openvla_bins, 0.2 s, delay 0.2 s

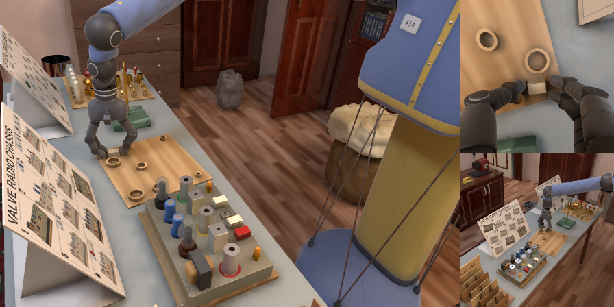R -362 -14 1095, -8 83 55, -98 5 -21, 42, tips 0 -33 177, 15 31 178, -15 31 178. Base. Camera 651, 8 -83 -55

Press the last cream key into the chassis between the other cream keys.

128 128 128 128 128 128 50 128 129 128 128 127 128 128 127 128 128 128 128
